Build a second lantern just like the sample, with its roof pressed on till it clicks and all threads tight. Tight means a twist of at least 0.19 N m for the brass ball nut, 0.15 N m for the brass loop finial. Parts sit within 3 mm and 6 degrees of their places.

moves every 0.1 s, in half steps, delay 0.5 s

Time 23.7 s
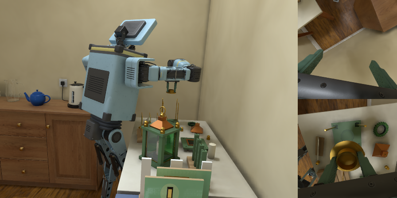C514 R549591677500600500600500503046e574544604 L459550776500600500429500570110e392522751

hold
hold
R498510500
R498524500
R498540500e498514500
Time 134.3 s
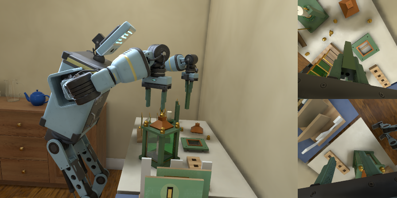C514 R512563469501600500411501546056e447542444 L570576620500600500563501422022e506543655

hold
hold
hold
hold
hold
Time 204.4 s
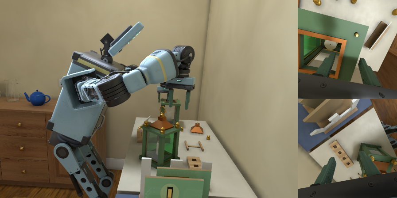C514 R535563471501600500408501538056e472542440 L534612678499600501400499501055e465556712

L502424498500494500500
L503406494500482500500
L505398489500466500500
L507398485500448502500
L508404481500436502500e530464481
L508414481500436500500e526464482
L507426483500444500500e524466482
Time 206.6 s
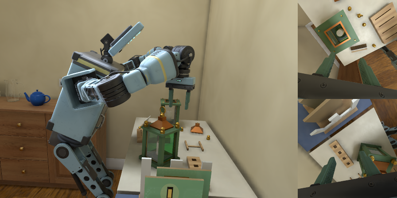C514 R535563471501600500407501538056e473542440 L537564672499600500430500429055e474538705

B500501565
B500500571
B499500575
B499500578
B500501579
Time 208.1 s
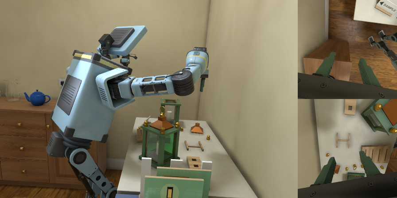C514 R573563571501600501405501469056e545542507 L445564726500600500492500400055e375538710

hold
hold
hold
hold
R492506505500494500488
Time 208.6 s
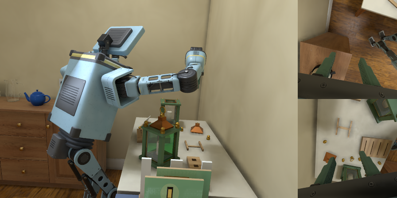C514 R572563588501600500409501459056e551542520 L429564728500600500503500400055e361538706

R483514510500486500500e500496498
R468528519500472500500e500492496
R453540530500458500500e500492498
R437554540500446500500e503498508
R428560545500438500500
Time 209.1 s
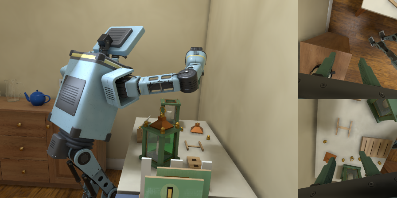C514 R571563587501600501409501458051e551542521 L429564728499600500502500400055e361538706

R422566547500434502500
R422564549500434502500
R422566549500434502500
R422566549500434500500
R422566547500434500500e507518554
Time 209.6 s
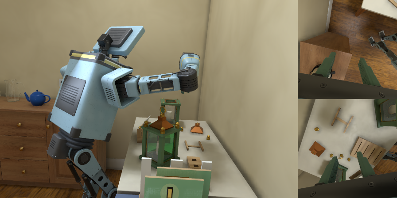C514 R558575596501600500434501425044e552542522 L429564728499600500502500400055e361538706

R420564547500434502500e504516562
R420566547500432502500e500520570
R422566549502434500500e499534572
R422568549500434500500e495542577
R424564549500434502500
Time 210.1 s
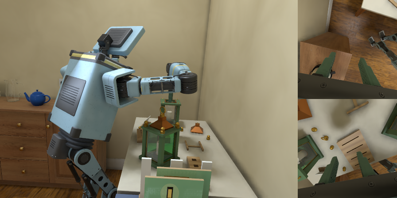C514 R537593609501600500490500400044e554547535 L429564728499600500502500400055e361538706

R422564547500432502500
R420566547500434500500
R422566549502434500500
R424566547502436500500
R435570540502444500500e466534567
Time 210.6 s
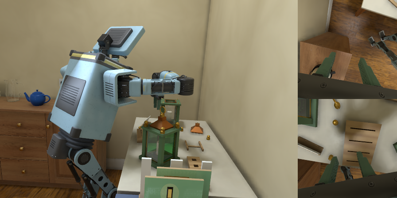C514 R517609621501600500545499411044e553554551 L429564728499600500502500400055e361538706

R449574531500456500500e469534553
R468572519500472502500e477536532
R483564512502486502500
R494548505502494500500
R498528500
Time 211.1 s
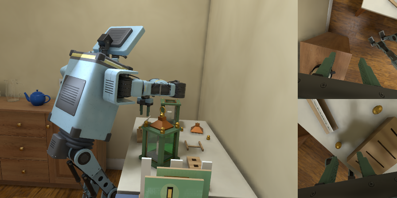C514 R495629634501600500590499457044e545566576 L429564728499600500502500400055e361538705

R500512500
hold
R500500500
hold
hold
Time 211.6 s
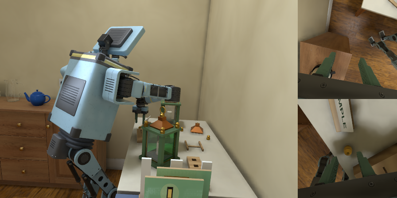C514 R490644637500600500596500471044e540574581 L429564728499600500502500400055e361538705

R502512500
R502526498
R502542498
R500550498
R500542498
R500526500
hold
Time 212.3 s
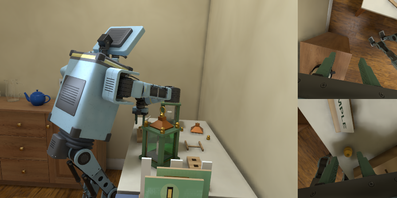C514 R491646637500600500596500471044e540575581 L429564728499600500502500400055e361538705

R500504500
R500500500
R500500500498500500460
R500500500498500500460
R500500500500500500460
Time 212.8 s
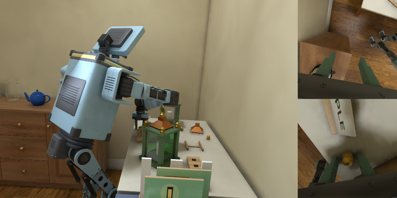C514 R491656637500600500596500471044e539581581 L429564728499600500502500400055e361538705

R500500500500500500471
hold
hold
hold
hold
R500486500
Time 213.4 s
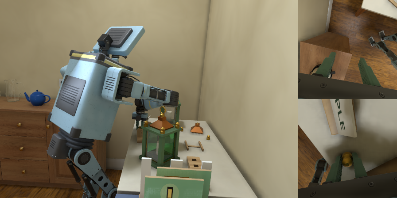C514 R491656637500600500596500471024e539581581 L429564728499600500502500400055e361538705

R500470500e506478501
R502442502e510462503
R502418502500498500500e512452501
R509402505500494500500e514446499
R517396510498490500500e512440497
R528398518498486500500e510442497
R541400526500480500500e509442493
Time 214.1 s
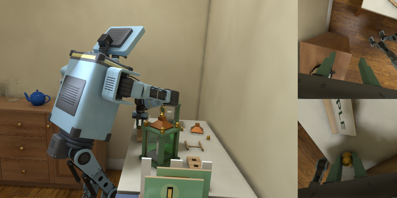C514 R491652637500600500596500471024e540576581 L429564728499600500502500400055e361538706

R553412531500472500500
R564418538500466500500
R572432544500462500500
R581440549500458500500
R583448551500456500500
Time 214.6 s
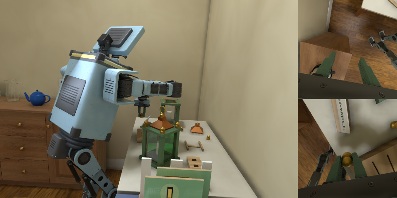C514 R495625640500600500598500480024e543561580 L429564728499600500502500400055e361538706

R583452551500456498500
R577456547502460498500e486474519
R566466540502464498500
R551490531502472498500
R536512523500480498500
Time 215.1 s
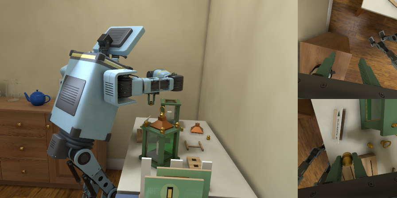C514 R512607650499600500600501510024e543554580 L429564728499600500502500400055e361538705

R519524512500490500500
R506522503
R500514500
hold
R500500500
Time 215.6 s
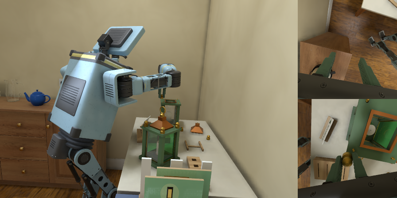C514 R531598662500600500590500544024e539550586 L429564728499600500502500400055e361538705

hold
hold
R500502500
R502504498
R502508498500498498500
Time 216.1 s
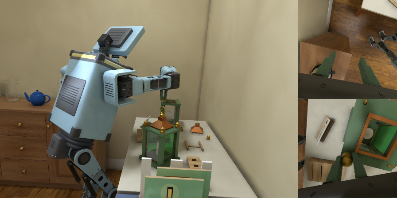C514 R533602663500600500588500547024e539552586 L429564728499600500502500400055e361538705

R502510498
R500512498
R500510500
R500510500
R500508500
R500506500
hold
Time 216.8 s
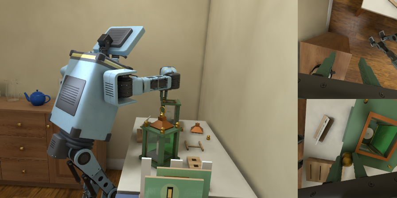C514 R533604663501600500588499547024e539553586 L429564728499600500502500400055e361538706

hold
R500502500500528500506
R500500500500556500500e498494504
R500500500500584500500
R500500502500602500500
R500500502500610498500e498496500
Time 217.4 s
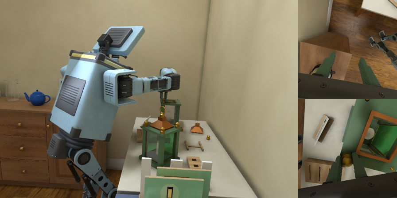C514 R533605662501600500588500547024e539554586 L429564728499600500502500400055e361538705

R500500502502614498500
R502500500502614498500
R502500500502614500500e502496498
R502500500502612500500
R502500500502614498500
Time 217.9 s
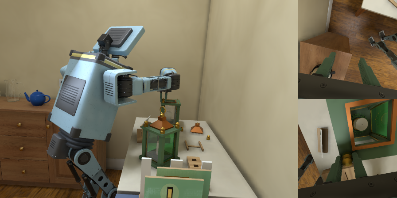C514 R533605662500600499600500492024e539554586 L429564728499600500502500400055e361537705

R502500500500614498500e500496500
R502500500500614500500
R502500500502614500500
R502500500502612498500e500494498
R502500500500604498500
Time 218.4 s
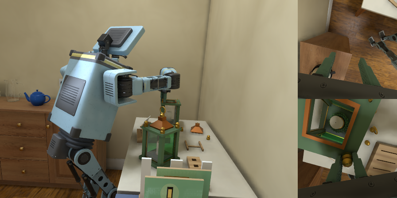C514 R533605663500600500533500405024e539553586 L429564728499600500502500400055e361537705

R502500500500584500510
R502498500500528500509
R500496500500468500500
R498498500500424500500e500494500
R498500500500400500500
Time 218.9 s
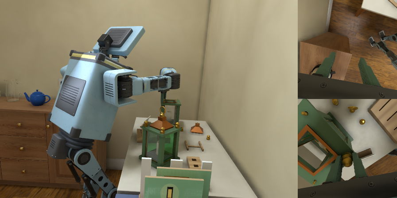C514 R533606663500600500435500424024e539552586 L429564728500600500503500400055e361537705

R500500500500392500500
R500500500498392500500
R500500500498390500500e500500498
R500500500500390500500
R500500500500392502500
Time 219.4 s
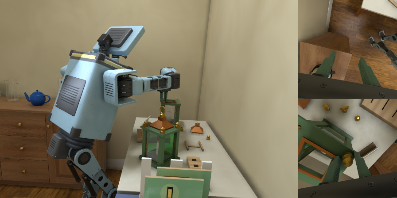C514 R533605663500600500436500423033e539552586 L429564728499600500502500400055e361537705

R500500500498392502500e498500502
R500500500498390500500
R500498500500390500500
R500500500500392500500e500500500
R500500500500392500500
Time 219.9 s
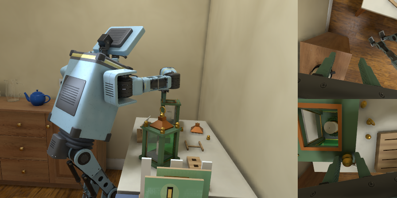C514 R533605663501600500541500409033e539553586 L429564728499600500502500400055e361538706

R500500500498390500500
R500502500498390500500e500500500
R500500502500392500500
R500500500500390500500
R500500498498390500500
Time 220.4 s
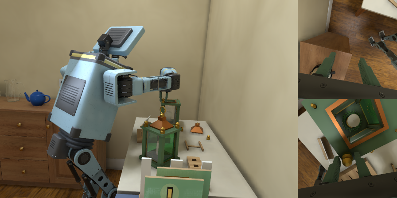C514 R533605663501600500599499487033e539553586 L429564728499600500502500400055e361537705

R500500500498392500500e498498500
R500500500500402500500
R500500500500420500487
R500502500500476500500
R500500502500532500500
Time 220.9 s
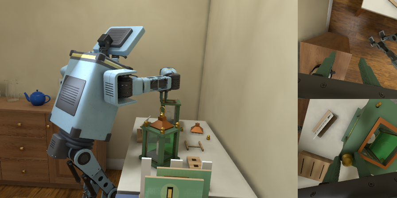C514 R533605663501600500563500578033e539554586 L429564728499600500502500400055e361538706

R500500500500576500500e500494500
R500500500500600500500
R500500500500608500500
R500500500502608500500e500496500
R500500500502610500500
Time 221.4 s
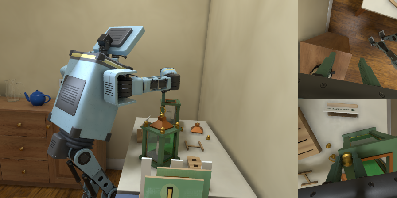C514 R533605663501600500510500599024e539554586 L429564728499600500502500400055e361537705

R500500500500610498500
R500500500500610498500e500496502
R500500502502608500500
R500500502502608500500
R502500502502608500500e500496500
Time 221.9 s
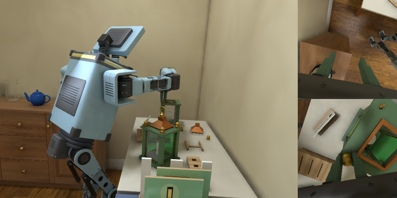C514 R533605662500600500580500560024e539553586 L429564728500600500502500400055e361538705

R502498500502610498500
R502498500500610498500
R502498500500610500500
R502498500502610500500e500494500
R502498500502610498500
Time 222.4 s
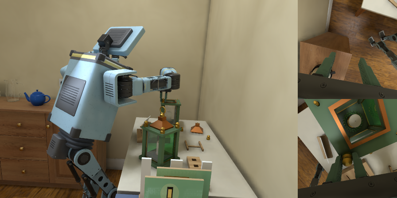C514 R533605662500600500589500454024e539553586 L429564728500600500502500400055e361538706

R502498500502610498500
R502498500500608498500e500494500
R502498500500608500500
R502498500502600500500
R502498500502586498500
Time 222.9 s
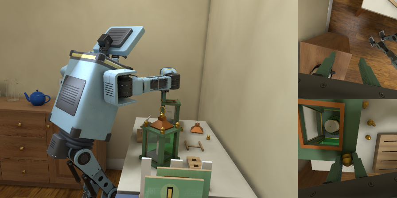C514 R533605663500600500507500400024e539552586 L429564728499600500502500400055e361537705

R502498500500550498500e498492500
R502498500500518500500
hold
hold
R502498500500474500510
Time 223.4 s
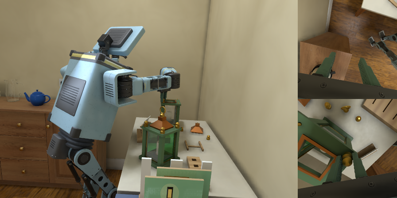C514 R533605663500600500422500437024e539552586 L429564728500600500502500400055e361538706

R502498500500446500509
R500500500498418500500
R498502500498400500500e498500502
R498500500500392500500
R500500500500392500500
